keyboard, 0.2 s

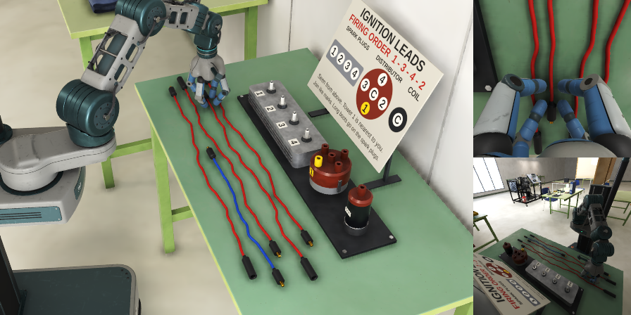R -84 1180 1641, 0 100 0, -91 0 41, 32, tips 0 -26 157, 25 0 157, 0 25 157, -25 0 157. Base. Camera 1204, 0 65 76, 100 0 0

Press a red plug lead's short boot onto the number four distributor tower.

> f8
